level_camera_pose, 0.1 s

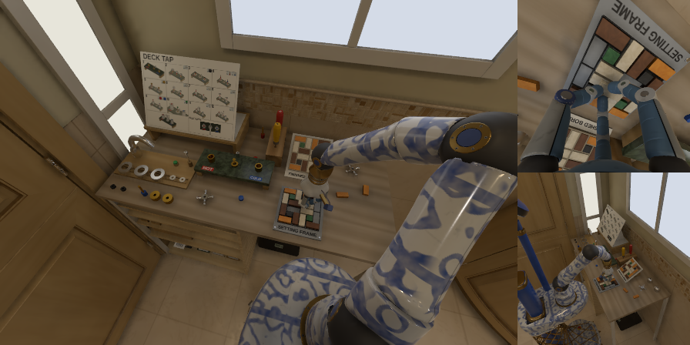R 184 694 393, 1 100 1, -97 1 22, 11, tips 0 -10 145, 15 7 146, -13 5 146. Base. Camera 752, 0 80 60, 100 0 0
R546673348501600501403501522011t500500500i500500500m500500500 B500500500

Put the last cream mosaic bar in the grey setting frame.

R538675346500600500403500523000t500501499i494498497m506498497
